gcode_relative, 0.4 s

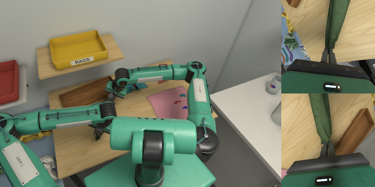R 599 -113 98, 27 27 -93, 63 68 38, 4. L 440 42 99, 28 27 -92, -64 -66 -39, 4. Base. Camera -78 112 921, 57 -36 -74, -53 -85 1

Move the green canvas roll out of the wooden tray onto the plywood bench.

T1 G91 G1 X-0.2 Y22.1 Z-5.4 A-4.0 B3.3 C10.6 S0.0
T2 G91 G1 X-29.2 Y-14.2 Z-5.7 A-4.2 B3.7 C11.3 S3.0
